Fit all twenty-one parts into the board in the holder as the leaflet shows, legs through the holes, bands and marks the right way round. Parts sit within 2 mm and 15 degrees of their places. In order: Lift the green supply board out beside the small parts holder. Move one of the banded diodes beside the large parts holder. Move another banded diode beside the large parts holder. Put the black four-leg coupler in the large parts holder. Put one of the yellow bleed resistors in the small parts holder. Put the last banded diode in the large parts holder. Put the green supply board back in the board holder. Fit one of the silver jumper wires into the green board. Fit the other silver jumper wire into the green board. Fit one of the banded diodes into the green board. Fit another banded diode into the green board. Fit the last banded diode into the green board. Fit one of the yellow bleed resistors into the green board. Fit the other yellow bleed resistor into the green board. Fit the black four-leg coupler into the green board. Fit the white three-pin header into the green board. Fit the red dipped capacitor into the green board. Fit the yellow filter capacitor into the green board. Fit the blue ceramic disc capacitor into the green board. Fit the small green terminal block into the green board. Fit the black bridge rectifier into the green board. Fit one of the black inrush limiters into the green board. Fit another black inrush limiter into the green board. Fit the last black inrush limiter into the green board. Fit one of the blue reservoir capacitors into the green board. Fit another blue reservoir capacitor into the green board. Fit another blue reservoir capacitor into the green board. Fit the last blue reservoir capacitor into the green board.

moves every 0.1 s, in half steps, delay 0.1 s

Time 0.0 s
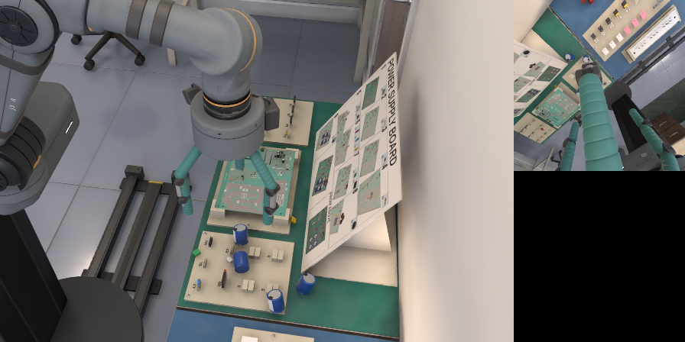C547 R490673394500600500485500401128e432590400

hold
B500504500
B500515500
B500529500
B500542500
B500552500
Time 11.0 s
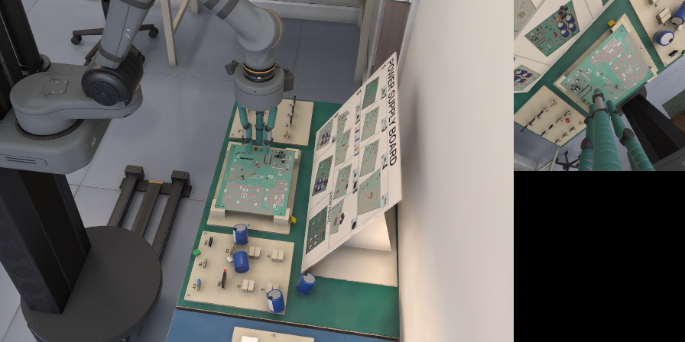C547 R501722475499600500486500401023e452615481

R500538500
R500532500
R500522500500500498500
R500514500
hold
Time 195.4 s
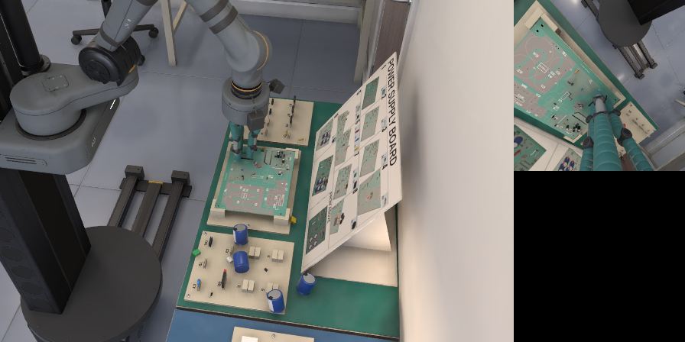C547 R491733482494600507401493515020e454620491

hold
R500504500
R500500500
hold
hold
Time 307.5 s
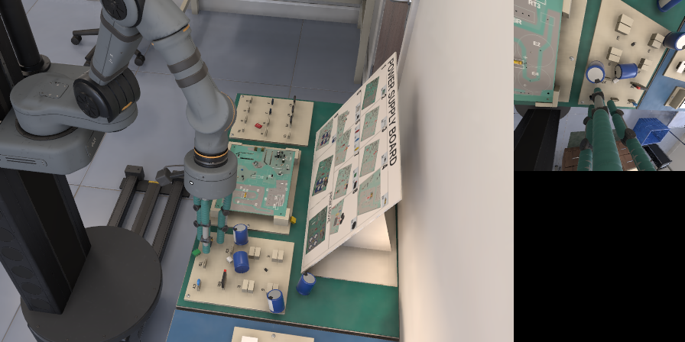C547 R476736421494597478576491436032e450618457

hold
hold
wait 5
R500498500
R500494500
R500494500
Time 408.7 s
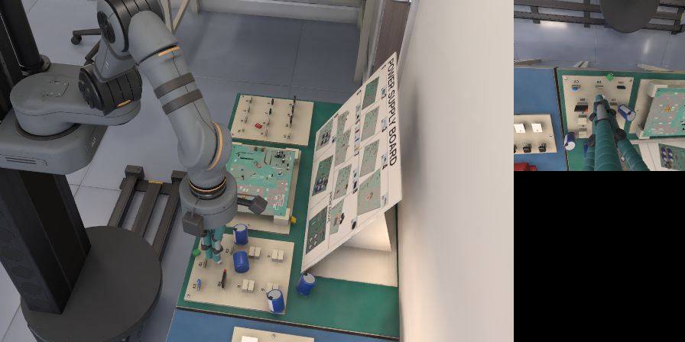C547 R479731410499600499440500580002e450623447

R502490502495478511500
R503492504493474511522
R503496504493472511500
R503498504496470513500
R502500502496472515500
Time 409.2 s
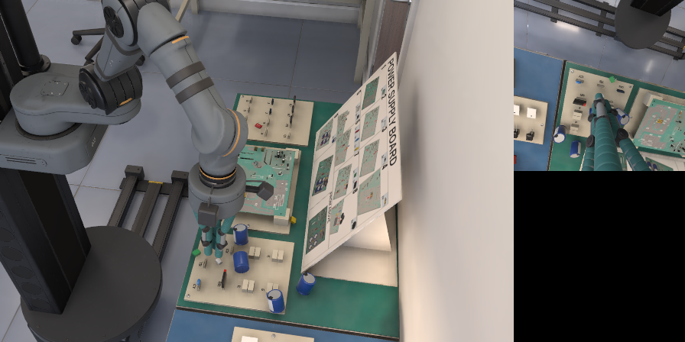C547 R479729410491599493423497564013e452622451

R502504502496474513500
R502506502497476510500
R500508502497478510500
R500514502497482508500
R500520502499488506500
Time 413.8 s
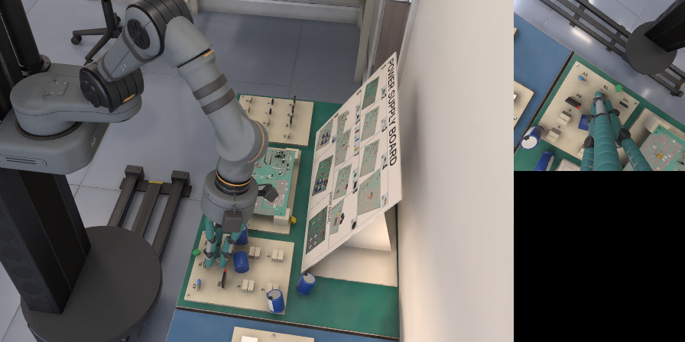C547 R480738411481597485409488540016e460628451

R500490500
R502488500502498500500
R500486500502494500500
R500488500502488502500
R500490500504482501500
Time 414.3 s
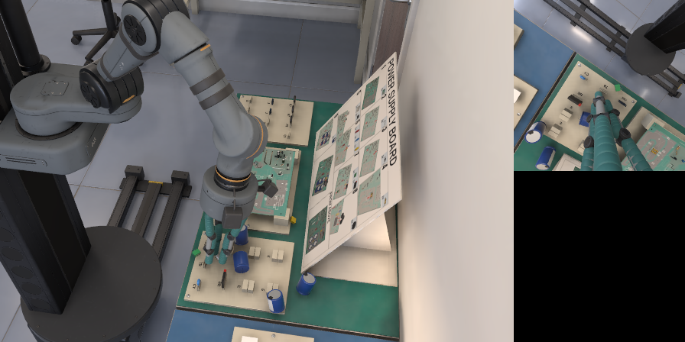C547 R480735411481597486408488536016e458626452

R500490498506478499500
R498490498508474499500
R498490500510468499500
R498492500510466499500
R498494500508466499500
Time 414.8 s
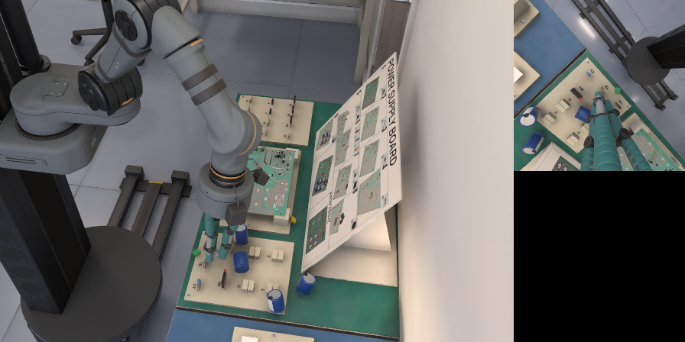C547 R479732411485598488402487511016e456624451

R500494500508464499500
R498496500508464499500
R498496498508466499500
R498496498506466499500
R498496500506464497500
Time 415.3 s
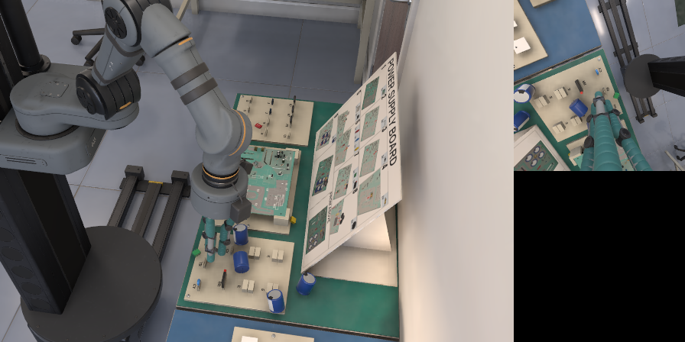C547 R479731410490599491404488477016e452622450

R498498500506464497500
R498498498506466497500
R498498498506466497500
R498498500506464497500
R498498500506464497500
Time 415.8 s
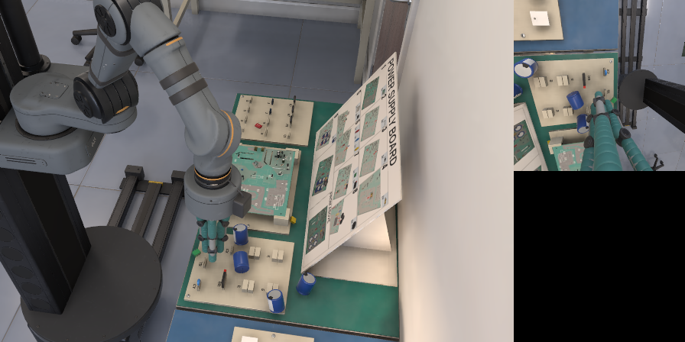C547 R478730410495600493417492445016e449620448

R498500500506464497500
R496500499503464495500
R498500498503464495500
R498500500503466495500
R498500500503466495500
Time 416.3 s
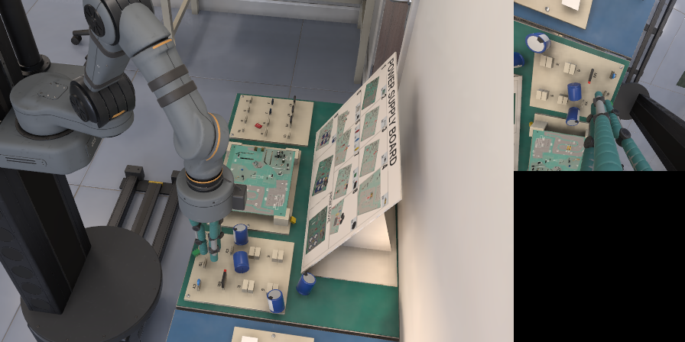C547 R478730410500600497440497420016e446619446

R498500500503464495500
R496500499501464496500
R498500498501464496500
R498500500501464496500
R498500500501464494500
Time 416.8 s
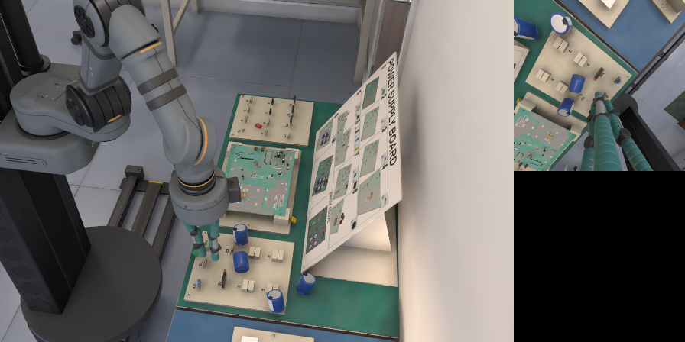C547 R477730410505600500471501404016e443618444

R498500498501466494500
R498500498501466494500
R498500500499464494500
R496500501499464494500
R498500500499464494500
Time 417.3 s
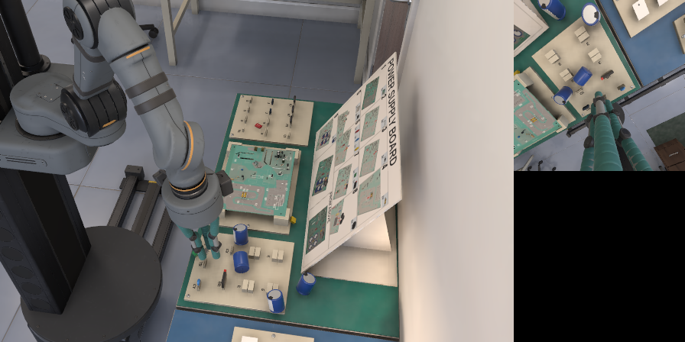C547 R476730410510599503505502400016e439617441

R498502498499464494500
R498502498499466494500
R498502500499466492500
R498502500497464492500
R498502498497464492500
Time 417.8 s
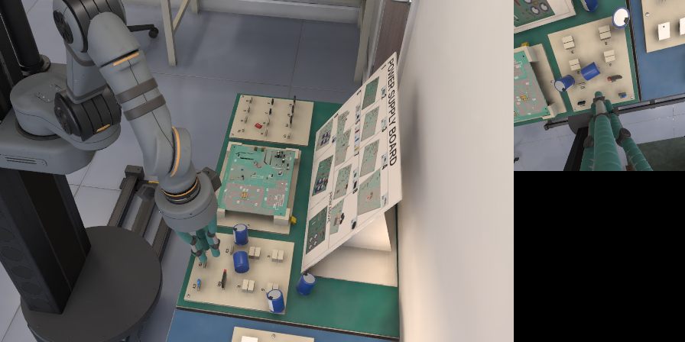C547 R476730410515599506538500408016e436617438

R498502500497466492500
R498504500497468492500
R500504500497472494500
R500502500497484496500
hold
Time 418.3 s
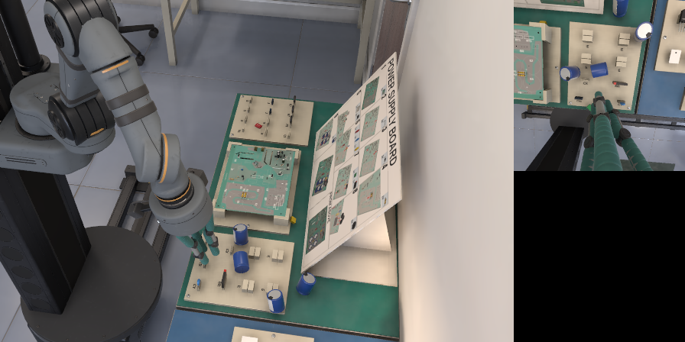C547 R475731410519598508563494423016e434617435

hold
hold
R500502500500490498500
R500504500497480496500
R498504500497480496500
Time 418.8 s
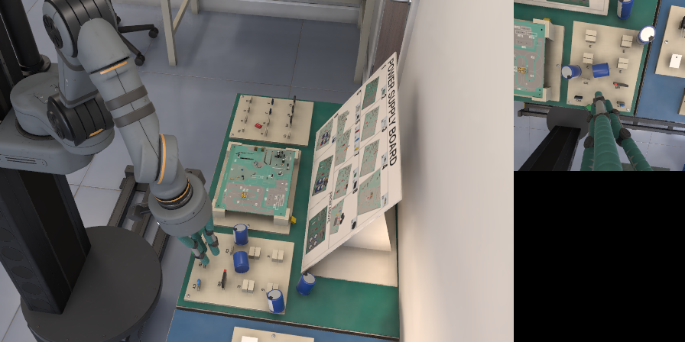C547 R475731410521597509568492427016e433617435

R500504500497482496500
R500506500497486496500
R500508500499490496500
R500512500
R500514500
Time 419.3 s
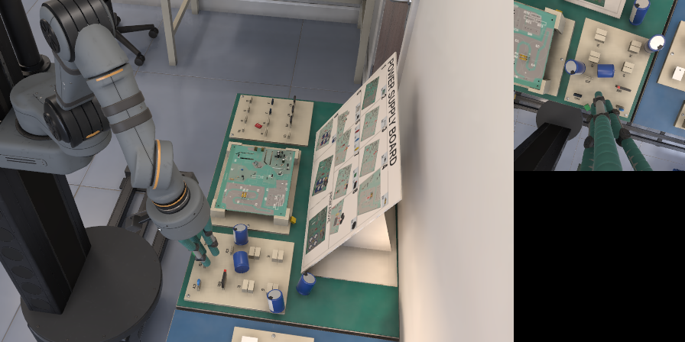C547 R475733410523597510577489437016e433617433

hold
R500502500
hold
hold
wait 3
R500500500498498500500
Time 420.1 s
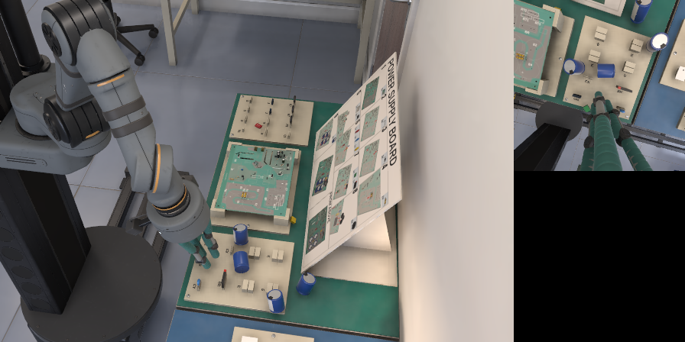C547 R475735410523597510577489437016e433618431

R500500498
R500500498500498500500
R500502498
R500504500
hold
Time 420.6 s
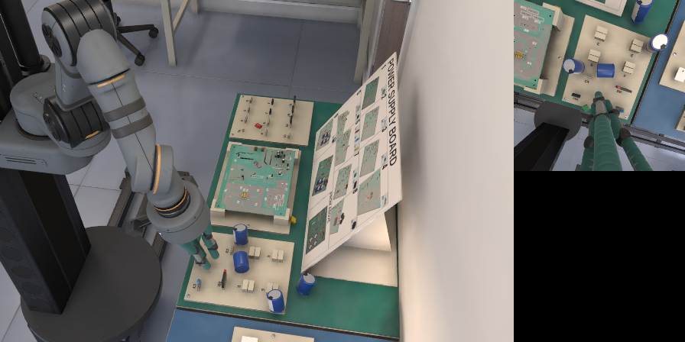C547 R475735409523597510577488438016e433618431

hold
hold
R500500500500500500505
hold
hold
hold
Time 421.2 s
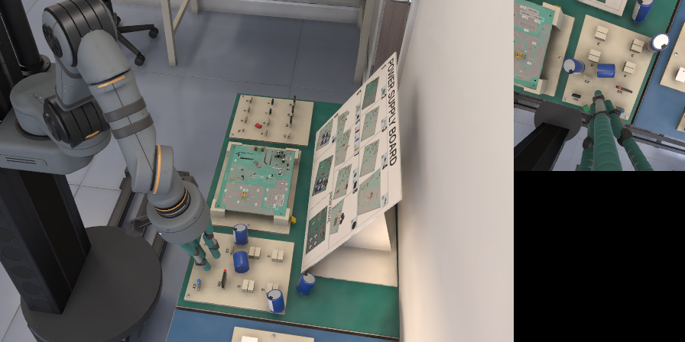C547 R475735410523597510577488438021e434618431

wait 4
R500498500
R500494500
R500492500
R500490500
R500482500
R500478500500502498500
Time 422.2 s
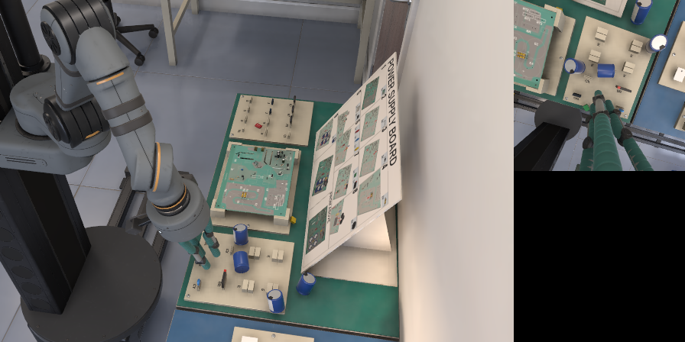C547 R475734410523597510577488438021e433617432

R500484500503508495500
R500492500507514493500
R500498500511520490500
R500498500513524488500
R500496498516526486500
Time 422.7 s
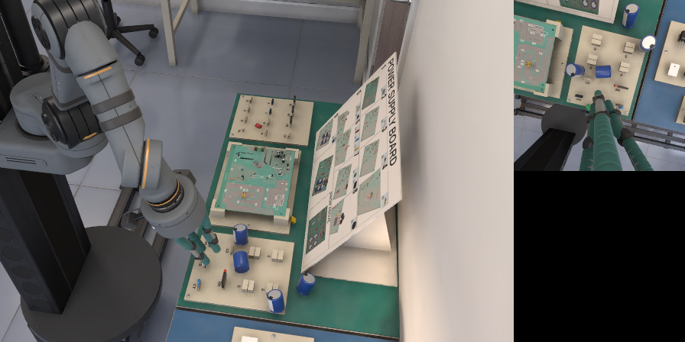C547 R475730410528595512570488430021e429616433

R498496498518528485500
R498498498518528487500
R498498500518528487500
R498498500520528487500
R498496498522526487500
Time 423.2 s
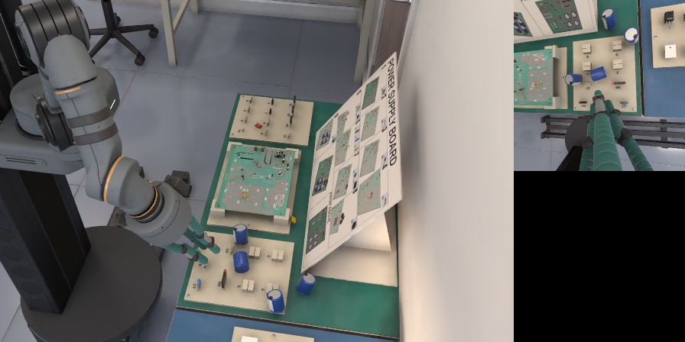C547 R475729410543588518548494412021e424617427

R498498498522526487500
R498498500523526489500
R498498500525524489500
R498498498525522489500
R498498498525522489500
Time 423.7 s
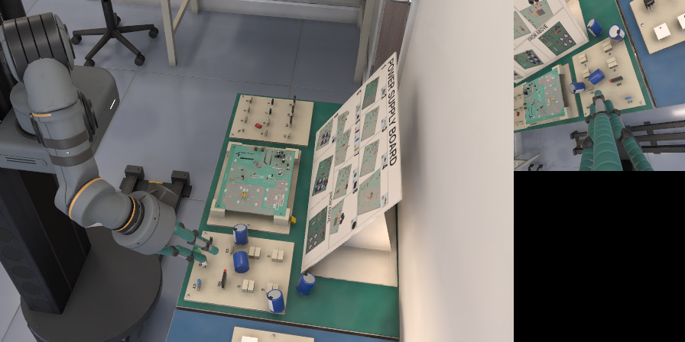C547 R475729409558578523524511404021e420619419

R498498500527524488500
R496498501527522490500
R496498499527520490500
R498498498529520490500
R496498499529520490500
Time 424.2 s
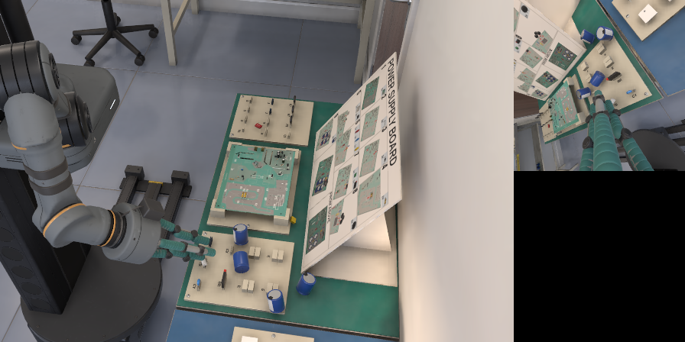C547 R474728409570566528506534406021e416624409

R496498499529518492500
R496498499531516492500
R498498498531516490500
R498500498531516490500
R496500501531514492500
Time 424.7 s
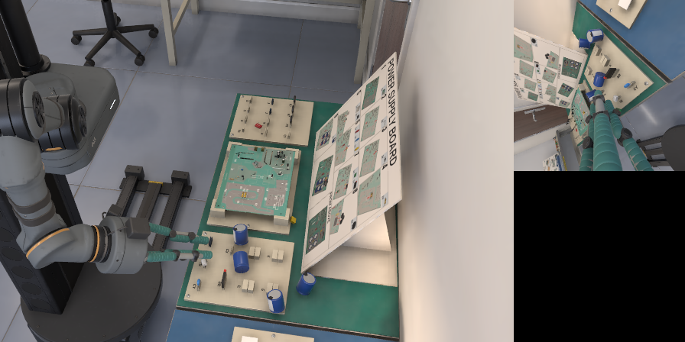C547 R473727409580551532494560420021e411632398

R496500499533514491500
R496500499533512491500
R496500501533512493500
R498502498533510493500
R498504498533508491500
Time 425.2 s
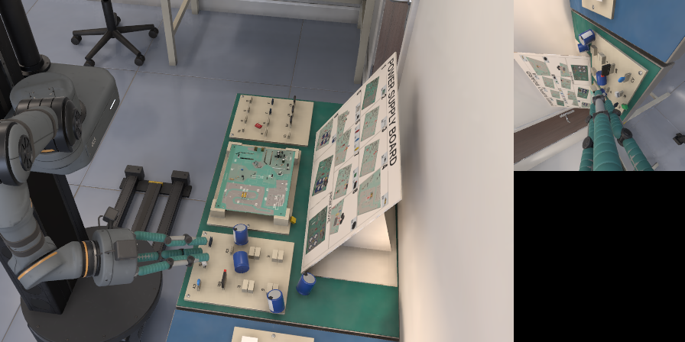C547 R472727408588534534490582444021e406643388

R496506499535508491500
R496506499535508493500
R498506500531506494500
R498506500529504494500
R498508500525504494500
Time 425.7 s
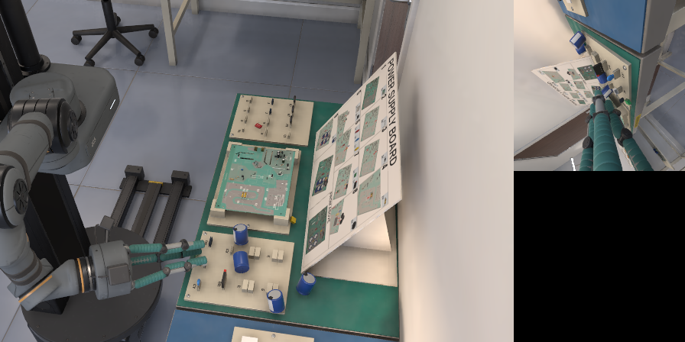C547 R471729408592517536493596474021e403657380

R498510500524504495500
R500510500522502497500
R500510500518500498500
R500516500512500498500
R500520500506502499500
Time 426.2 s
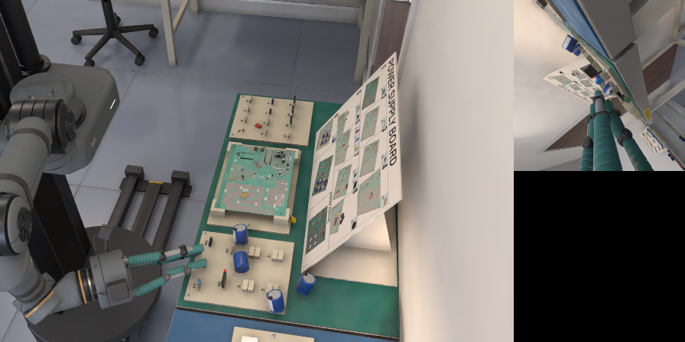C547 R471731408593505537496600496021e402668377

R500520500
R500516500500500500500
R500510498
hold
hold
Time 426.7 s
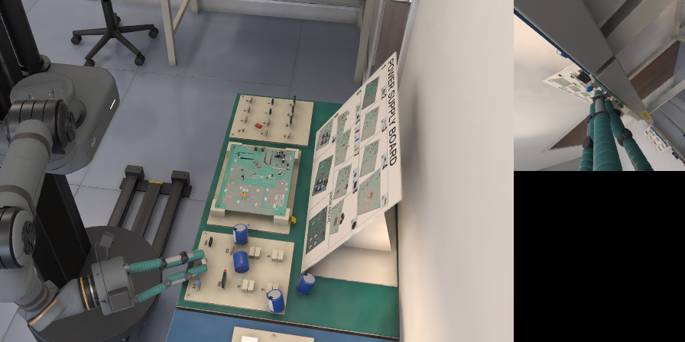C547 R471736408593503536497600499021e402674376

hold
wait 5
R500502502
R498504502
R498504500500500498500
hold
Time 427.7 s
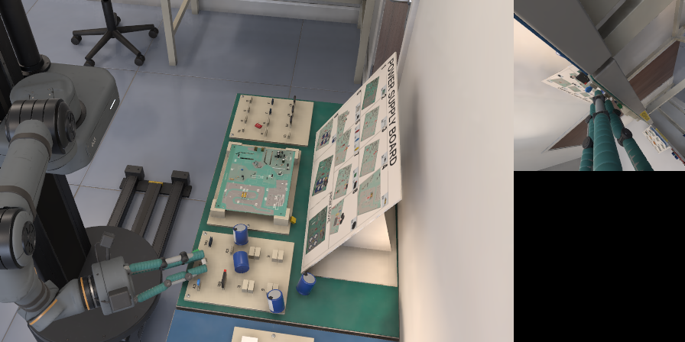C547 R471736408593504536496600499021e401674376

hold
hold
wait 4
R500500500500502500500
R500500500498504500500
hold
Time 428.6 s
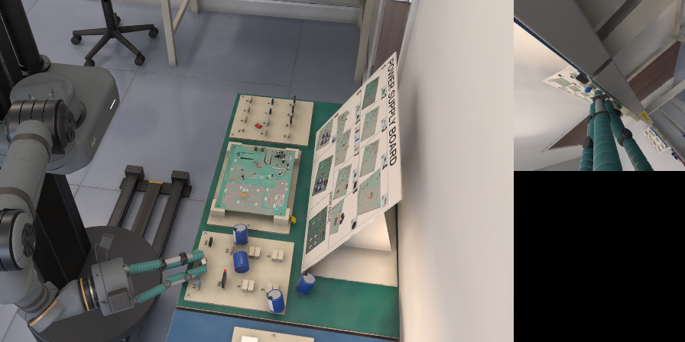C547 R471736408593503536497600499021e401675375

hold
hold
R500500500500500500493
hold
hold
hold
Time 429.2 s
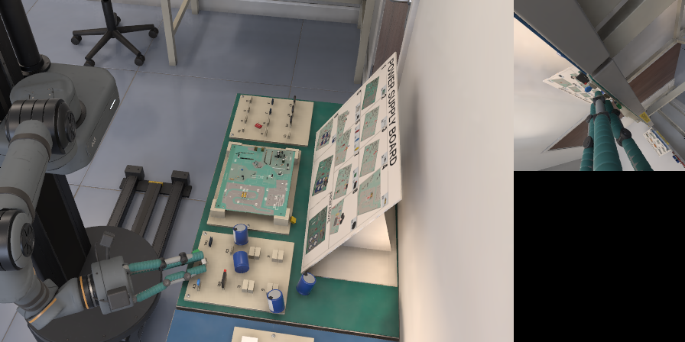C547 R471736408594503535497600498016e401675376

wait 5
R500498500
R500494500
R502494500
R500494500
R500492500
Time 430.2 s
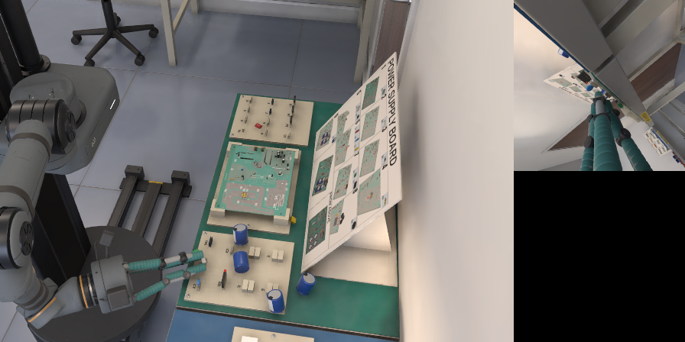C547 R471736408594503534497600498016e401674376

R500490500498500500500
R500490500494500503500
R500490502488500504500
R500490502482498502500
R500490502476498503500
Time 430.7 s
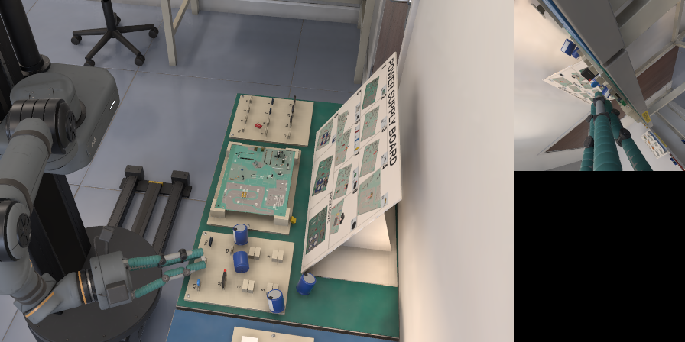C547 R471733408594507534495600493016e401669376

R503490504471498506500
R503490506469496506500
R501492506467494507500
R501494506465492507500
R503494506467492507500
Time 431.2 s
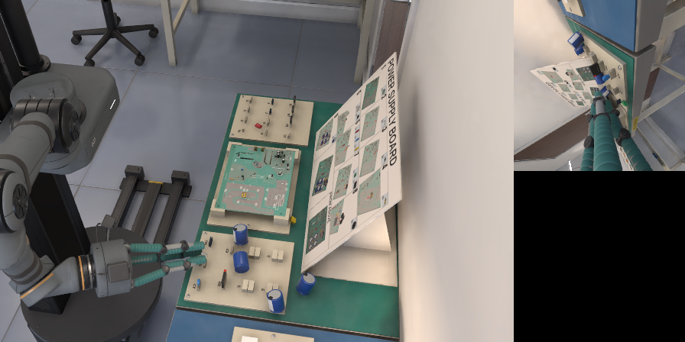C547 R471730409592520533492594466016e402656381

R503496506467492507500
R503496508467490507500
R501498508467488509500
R503498508467488509500
R503498508469488506500
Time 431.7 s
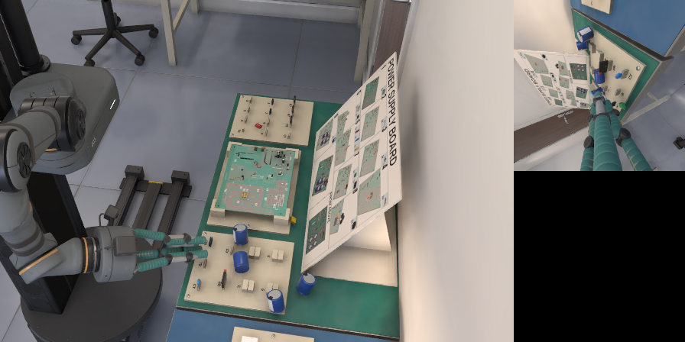C547 R471729411587537532491577437016e406643389

R503500508469486506500
R501500508469486508500
R503500508469484508500
R503500508469484508500
R503502508469484510500
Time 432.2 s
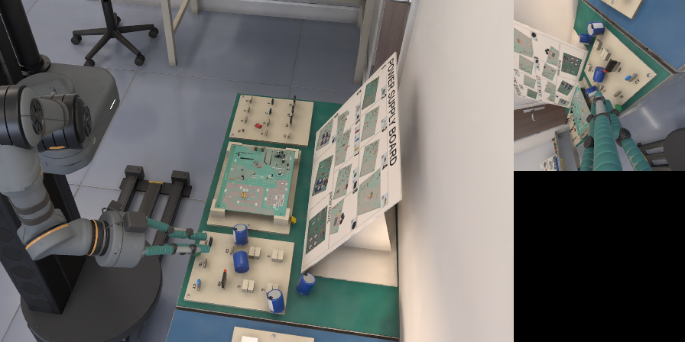C547 R472729413580552530497553415016e411632399

R501502508471482510500
R501502508471480508500
R503502508471480510500
R503502508473480510500e526476555
R503500510473478510500e528480557
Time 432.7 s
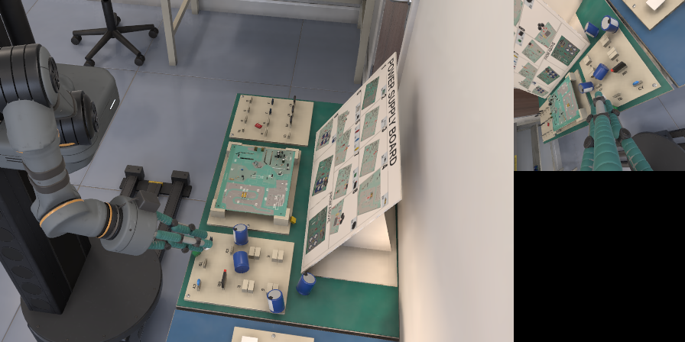C547 R472730415571566526510527404016e416624411

R501502510473478510500e525482553
R501502508475478511500e525484549
R501502508475476511500e525486549
R503502508475476511500e523486547
R503502508477476511500e522488545
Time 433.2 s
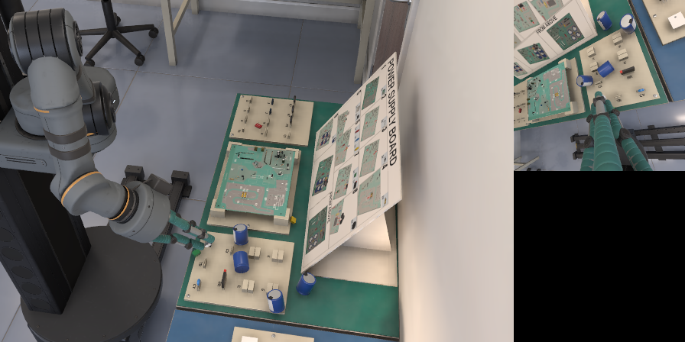C547 R473730417559578522530504405016e423619426

R501502508477474511500e522490545
R501502508478474513500
R501502508480474513500
R501502508482472513500
R501502508482472513500
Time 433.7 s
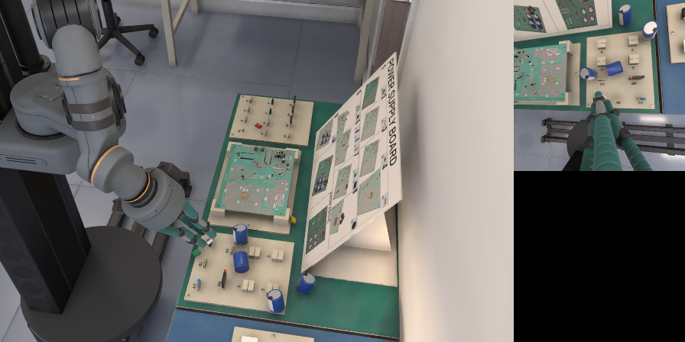C547 R473731420545588516552489416016e428616438

R501500508482472513500
R501500508484472512500
R501500508484472514500
R501502506484470514500
R501502508486470514500
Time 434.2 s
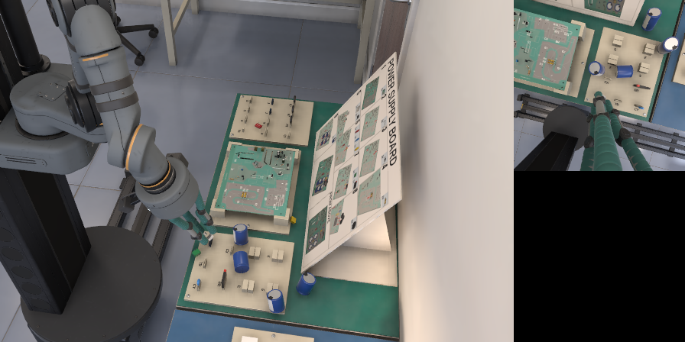C547 R473731422531595511575483436016e432614445

R501500506488470514500
R501500506488472514500
R500502502493484509500
hold
R498500500500500500500
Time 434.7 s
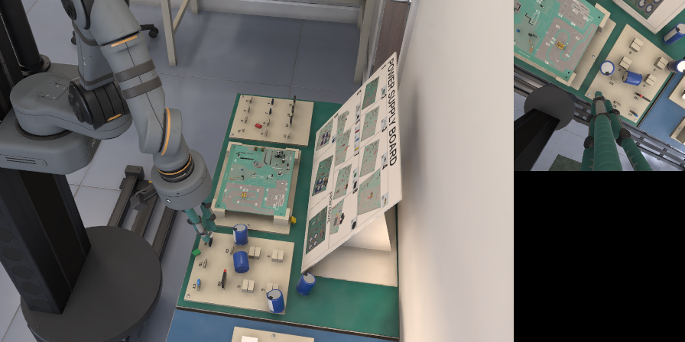C547 R474731423517598506590487458016e436614450

hold
hold
R500500500497492505500
R500500502493480511500
R501500504493476511500
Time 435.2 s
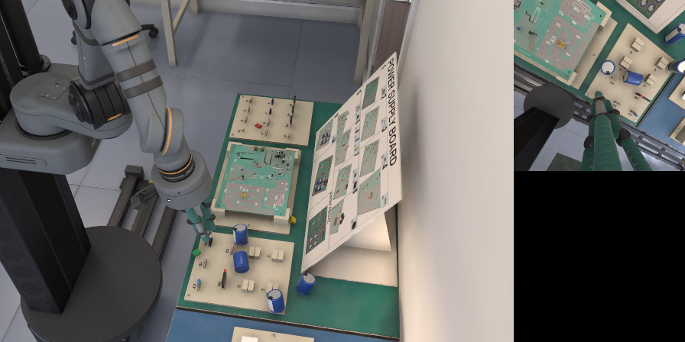C547 R473731423516599505591487461016e437614450

R501500504493478511500
R498500502493482511500
R500500502495484509500
R500504502497488506500
R500506500499492504500
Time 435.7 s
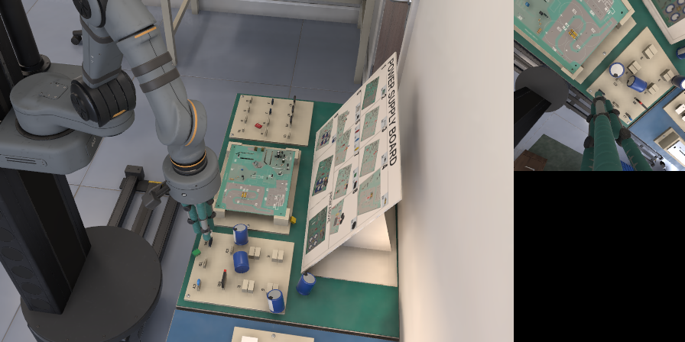C547 R473731424505600502598495480016e440615453

R500510498498494502500
R500512498
R500510500
hold
hold
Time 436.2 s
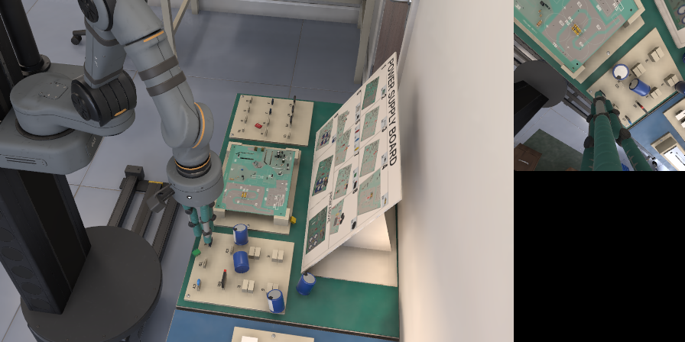C547 R473733424503600501599497485016e442616452

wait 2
R500502500
R500504498
R500504498
R500504500
hold
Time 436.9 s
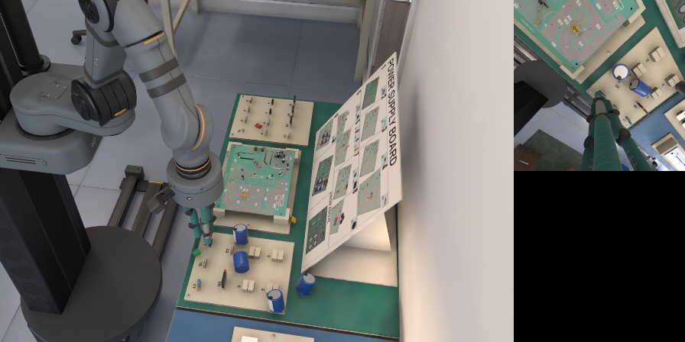C547 R473734424503600501599497485016e443616451

hold
hold
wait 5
R500502498498500502500
R500504498
R500504500
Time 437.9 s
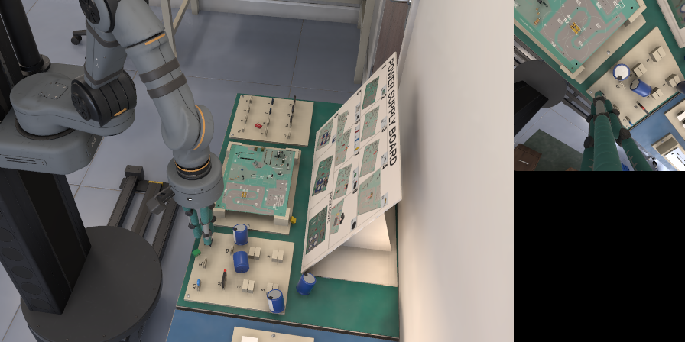C547 R473735424503600500599497485016e443616451

hold
R500502500
hold
R500504500
hold
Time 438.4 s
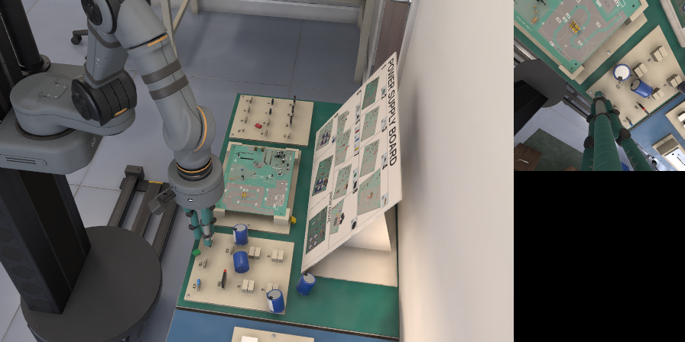C547 R473735424502600500599498485016e444617451

hold
hold
hold
R500500500500502500503
hold
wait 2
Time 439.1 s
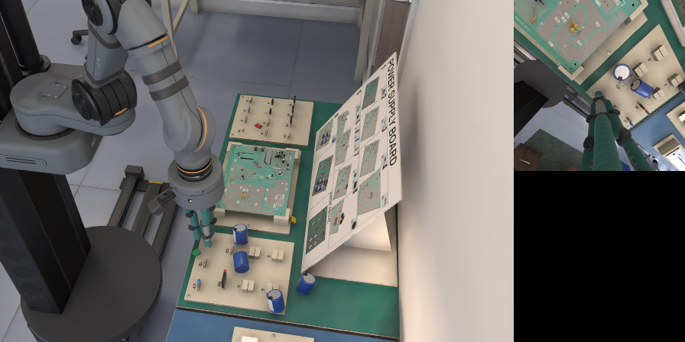C547 R473736424502600500599498484019e444617451

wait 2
R500498500
R500494500
R500492500
R500490500
R500484500500502500500
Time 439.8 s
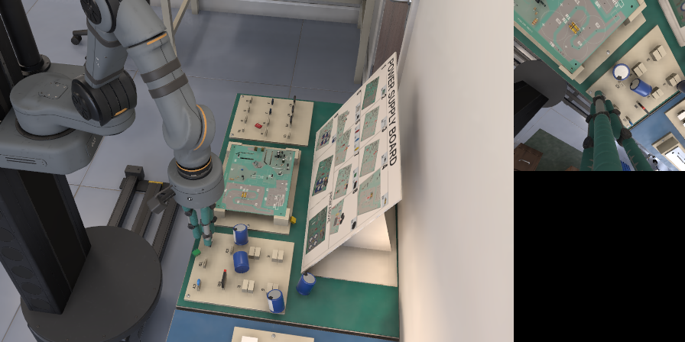C547 R473734424502600500599498484019e443616451

R500478500500504500500
R500476500500512500500
R502478500500520500507
R504480499500524502500
R506482499502528502500
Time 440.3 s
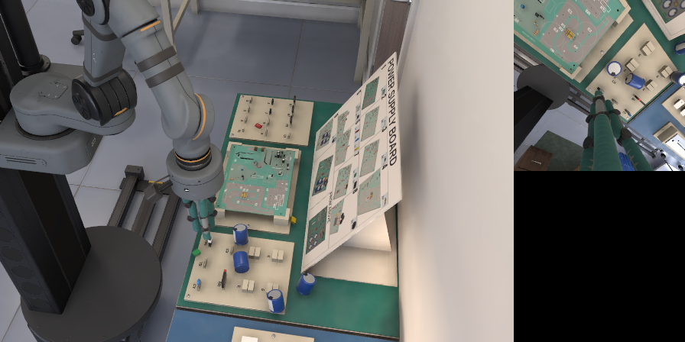C547 R474729424502600499596498473020e441615454

R506486499502534500500
R506490499500536500500
R508494499500536502500
R508498501502536502500
R508500499502534502500
